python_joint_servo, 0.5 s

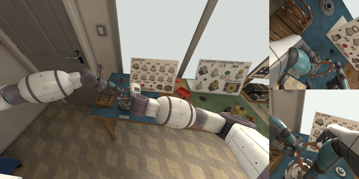R joints 72 30 -78 127 -1 -86 98, 616 91 151, 37 33 -87, 93 -15 34, 81, tips 22 -11 153, 22 127 154, 9 54 93. L joints 82 66 -76 118 82 -50 121, 626 153 153, 1 -91 -42, -44 -38 81, 0, tips 21 -50 153, 28 -68 154, 6 -68 154. Torso joints 498. Base. Head 6 46. Camera 185 9 647, 69 8 -72, 11 -99 0
right.servo_j([1.262, 0.525, -1.366, 2.216, -0.009, -1.499, 1.716])
right.gripper.move(0.081)
right.move_thumb(0.022, -0.011, 0.153)
right.move_index(0.022, 0.127, 0.154)
right.move_middle(0.009, 0.054, 0.093)
left.servo_j([1.433, 1.158, -1.334, 2.064, 1.426, -0.875, 2.119])
left.gripper.move(0.000)
left.move_thumb(0.021, -0.050, 0.153)
left.move_index(0.028, -0.068, 0.154)
left.move_middle(0.006, -0.068, 0.154)
torso.move(0.498)
base.move(0.000, 0.000, 0.000)
head.move(0.109, 0.799)

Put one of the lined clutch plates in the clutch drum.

right.servo_j([1.243, 0.514, -1.380, 2.167, -0.037, -1.454, 1.728])
right.gripper.move(0.080)
right.move_thumb(0.022, -0.010, 0.152)
right.move_middle(0.009, 0.054, 0.092)
left.servo_j([1.433, 1.158, -1.334, 2.063, 1.427, -0.874, 2.118])
left.move_thumb(0.025, -0.079, 0.140)
left.move_index(0.029, -0.048, 0.145)
left.move_middle(0.006, -0.058, 0.149)
head.move(0.107, 0.799)
